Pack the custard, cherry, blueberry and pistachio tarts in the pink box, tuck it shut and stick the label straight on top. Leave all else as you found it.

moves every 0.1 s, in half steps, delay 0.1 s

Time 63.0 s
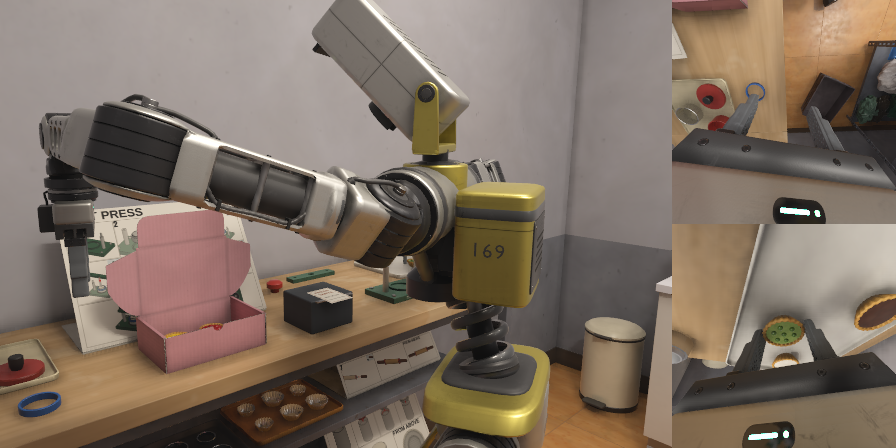C511 R566607653507594533402500519054e596533575 L407560431500600500540500408069e451509374

R483424482500496500500
R469426465500492500500
R454436450500488500500
R435458431498482499500e519498490
R420480416496478500500e510504494
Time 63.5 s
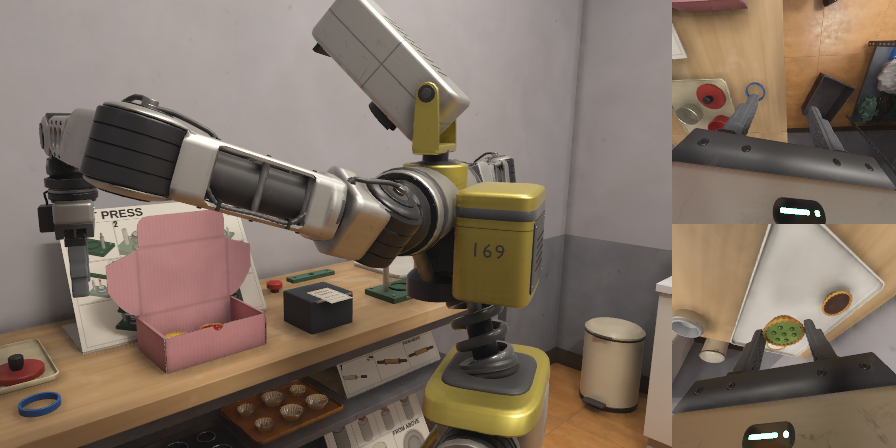C511 R559589645505594534401500514054e602530572 L407560430500600500540500408069e451509374

R412492407496476500500e500502500
R411498404496474500500e493502505
R411498404497474501500e485506510
R411500404497474501500
R414500403496474500500
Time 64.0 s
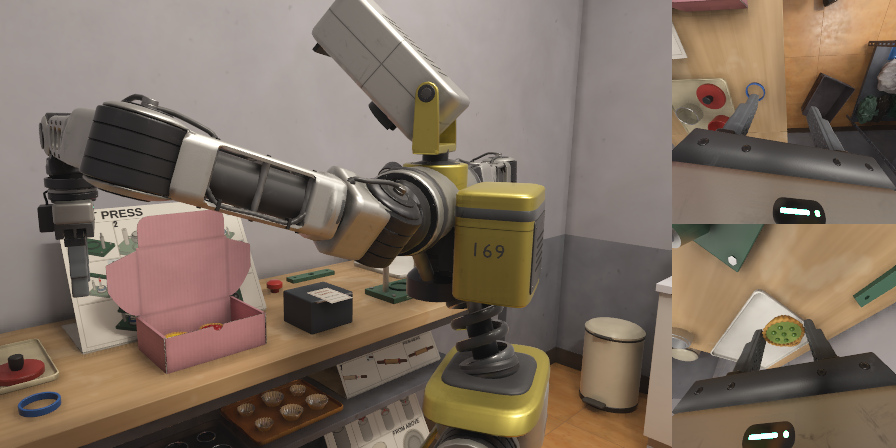C511 R534585618497595532401500489054e601531573 L407560430500600500540500408069e451509374

R414500402496474498500
R417498401498474499500
R422500396499474502500
R427500395499474502500
R431500392499476502500
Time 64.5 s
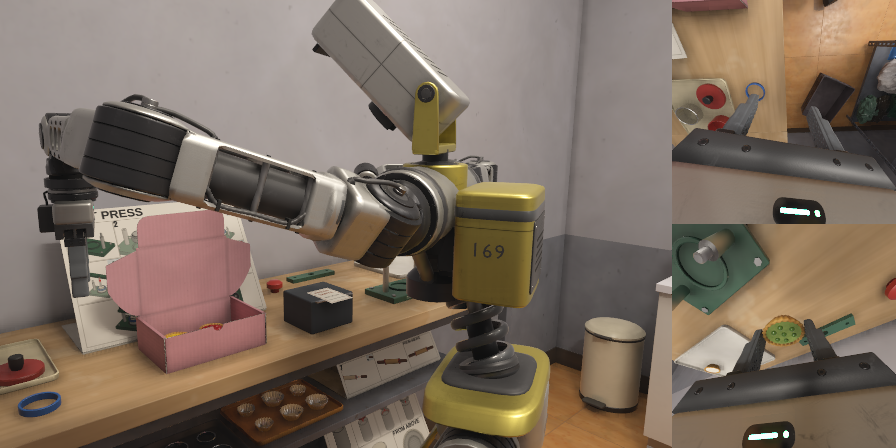C511 R512585591489595529406500465054e588534579 L407560430500600500540500408069e451509374

R432500391500476500500e418512522
R432500391500476500500e406510518
R431500392502476501500
R434502391501476503500
R432502391499476502500
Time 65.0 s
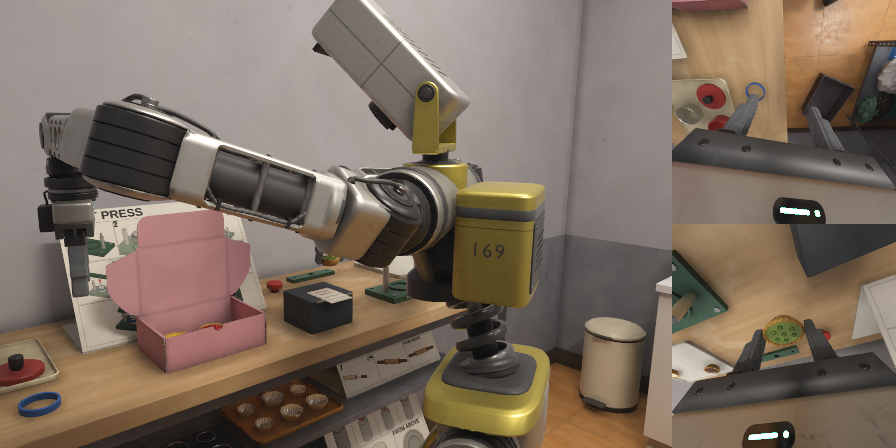C511 R493585562482595527416500445054e562538582 L407560430500600500540500408069e451509374

R431500392500478500500
R427500395500480500500
R424502396502484501500
R423504399501488503500
R419504402499490502500
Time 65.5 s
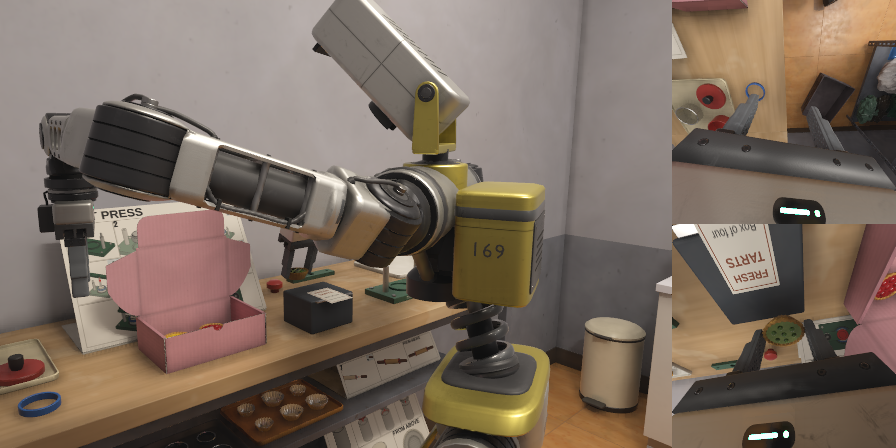C511 R474586533477594525427501431054e529542573 L407560431500600500540500408069e451509374

R418504403499490502500
R417504405502492501500
R421504407502492501500
R426504414499494502500
R440502434499494502500
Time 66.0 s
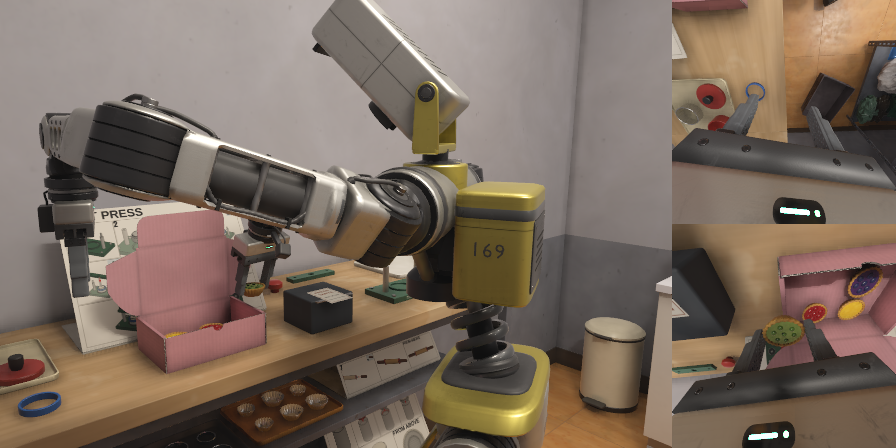C511 R454587510476594524432501426054e507542556 L407560430500600500540500408069e451509374

R458500455
R478500477
hold
hold
hold
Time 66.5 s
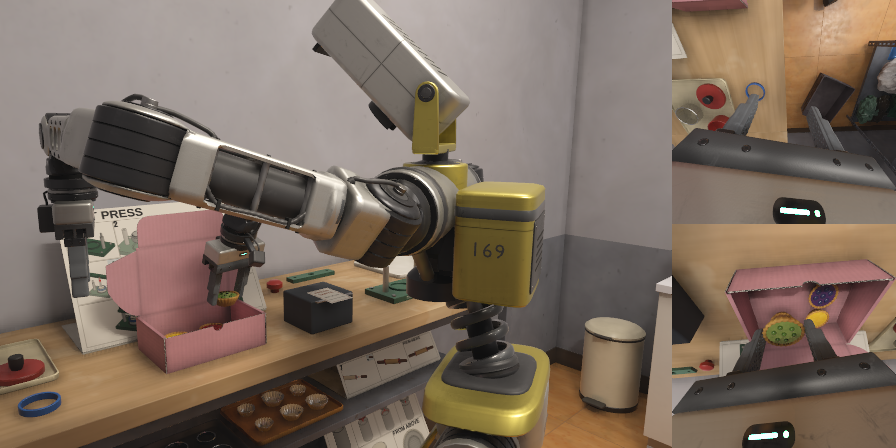C511 R444587499475594523434500425054e500541546 L407560430500600500540500408069e451509374

hold
R495520504
R492542507
R494562506
R496570503
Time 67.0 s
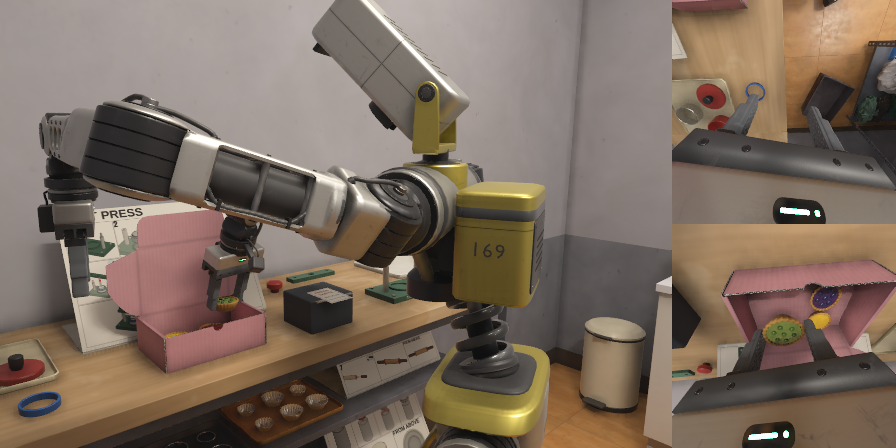C511 R444592500475594523434500425054e500543546 L407560430500600500540500408069e451509374

R499568502
R500556500
R500542500
R500528500
R500514500
